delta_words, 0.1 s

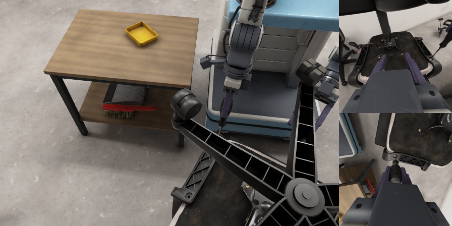R 160 628 466, -4 99 -12, -33 -13 -93, 27. L 369 637 410, -55 42 -72, -79 0 61, 50. Camera 1288, -1 81 59, 100 1 0

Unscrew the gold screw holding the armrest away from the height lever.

R right 1 tipnear 1 cw 32 tipright 4 close 27 L right 0
